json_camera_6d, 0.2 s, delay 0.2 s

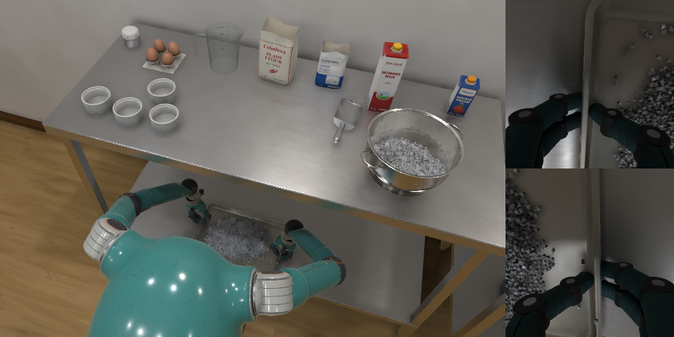R 111 364 1806, -20 57 80, 93 36 -2, 2, tips 0 -4 144, 12 14 146, -12 14 146. L -227 233 1902, 14 67 73, 94 14 -31, 2, tips 0 7 144, 12 -11 146, -12 -12 146. Camera 1866, 2 -63 -78
{"right": {"position": [0.111, 0.364, 1.806], "rotation": [0.300, -0.739, 0.603, 0.933, 0.359, -0.024], "gripper": 0.002, "thumb": [0.000, -0.004, 0.144], "index": [0.012, 0.014, 0.146], "middle": [-0.012, 0.014, 0.146]}, "left": {"position": [-0.227, 0.233, 1.902], "rotation": [0.304, -0.733, 0.608, 0.942, 0.135, -0.308], "gripper": 0.002, "thumb": [0.000, 0.007, 0.144], "index": [0.012, -0.011, 0.146], "middle": [-0.012, -0.012, 0.146]}}

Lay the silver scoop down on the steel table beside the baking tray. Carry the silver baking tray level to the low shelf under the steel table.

{"right": {"position": [0.114, 0.359, 1.826], "rotation": [0.292, -0.746, 0.598, 0.938, 0.346, -0.025], "gripper": 0.000, "thumb": [0.000, 0.003, 0.140], "index": [0.012, -0.004, 0.137], "middle": [-0.012, -0.004, 0.137]}, "left": {"position": [-0.218, 0.231, 1.921], "rotation": [0.307, -0.734, 0.605, 0.941, 0.140, -0.306], "gripper": 0.000, "thumb": [0.000, -0.002, 0.140], "index": [0.012, 0.006, 0.138], "middle": [-0.012, 0.008, 0.136]}}
